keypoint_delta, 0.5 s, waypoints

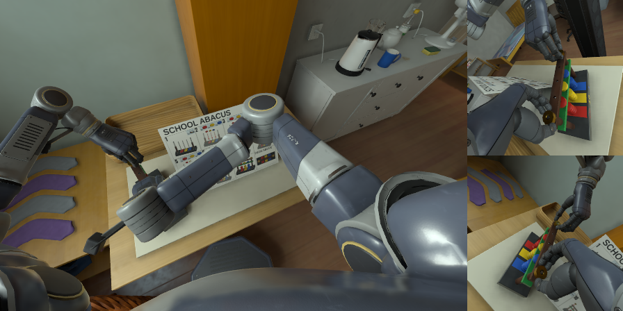R -225 498 151, 0 100 0, -63 0 77, 23, tips 16 27 124, 24 66 126, 6 64 126, -10 42 56, -22 42 51. L -345 499 295, 0 100 0, -97 0 26, 24, tips 17 -26 125, 24 -65 125, 7 -65 125, -9 -41 57, -22 -40 52. Base. Head -11 57. Camera 689, 0 84 54, 100 0 0

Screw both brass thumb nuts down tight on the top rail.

R502500500527500531473500469t500495500i500505500m500507500r500499506l500498505 L501500500496500459502500539t499504499i500494500m500494500r499501506l500501505 B500500500 E499500
